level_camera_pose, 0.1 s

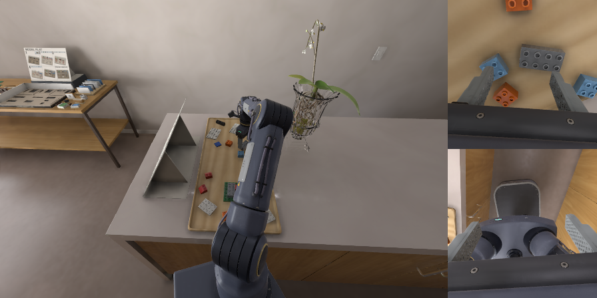R 404 232 -63, 0 100 0, 24 0 -97, 110. L 108 613 682, 0 100 -1, 61 1 79, 73. Base. Head 76 44. Camera 678, 0 70 72, 100 0 0
R601558234500600500524500403110 L527653421500600499561501579073 B500500500 E500500

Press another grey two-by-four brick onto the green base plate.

L529654427500600500565500576073
